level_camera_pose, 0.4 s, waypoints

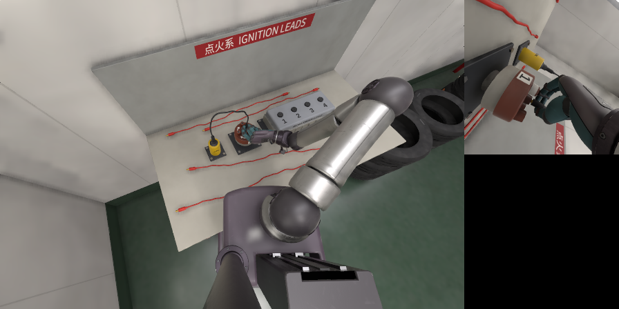R 71 706 478, -56 16 81, -82 0 -57, 9, tips 15 34 124, 23 58 125, 7 58 125, -9 41 58, -21 41 52. Base. Camera 838, 0 90 43, 100 0 0
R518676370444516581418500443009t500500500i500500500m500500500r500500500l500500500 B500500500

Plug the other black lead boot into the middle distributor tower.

R518679370442516580419483445000t509553463i494472485m497470480r499502499l500501499
